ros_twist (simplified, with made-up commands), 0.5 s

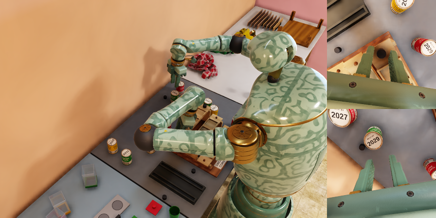R 610 -148 151, 3 7 -100, -91 41 0, 29. L 412 116 143, 18 19 -97, 72 -69 0, 28. Base. Camera -33 890 1142, 41 -59 -70, -82 -58 2

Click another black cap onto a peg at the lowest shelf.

right_twist: {linear: {x: 0.077, y: -0.015, z: -0.081}, angular: {x: 0.17, y: -0.10, z: -0.41}}
right_gripper: {position: 0.029}
left_twist: {linear: {x: -0.009, y: 0.150, z: 0.013}, angular: {x: 0.13, y: -0.10, z: 0.51}}
left_gripper: {position: 0.028}
cmd_vel: {linear: {x: 0.000, y: 0.000}, angular: {z: 0.000}}
